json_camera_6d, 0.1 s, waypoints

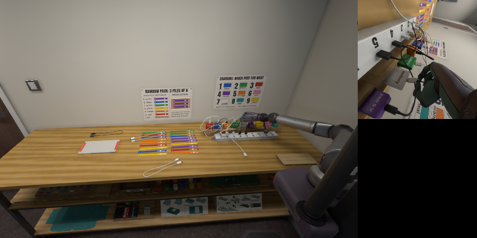R 527 -7 1340, -6 -10 99, -100 3 -6, 0, tips 18 42 104, 19 56 106, 7 44 64, -10 41 57, -22 41 52. Base. Camera 823, 0 -85 -52
{"arm": {"position": [0.527, -0.007, 1.340], "rotation": [0.027, 0.995, 0.098, -0.998, 0.033, -0.062], "gripper": 0.000, "thumb": [0.018, 0.042, 0.104], "index": [0.019, 0.056, 0.106], "middle": [0.007, 0.044, 0.064], "ring": [-0.010, 0.041, 0.057], "little": [-0.022, 0.041, 0.052]}, "base": [0.000, 0.000, 0.000]}

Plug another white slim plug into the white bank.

{"arm": {"position": [0.528, 0.009, 1.347], "rotation": [0.032, 0.995, 0.091, -0.997, 0.038, -0.062], "gripper": 0.000, "thumb": [0.020, 0.056, 0.095], "index": [0.022, 0.041, 0.097], "middle": [0.007, 0.045, 0.063], "ring": [-0.011, 0.042, 0.056], "little": [-0.021, 0.041, 0.052]}, "base": [0.000, -0.001, 0.000]}
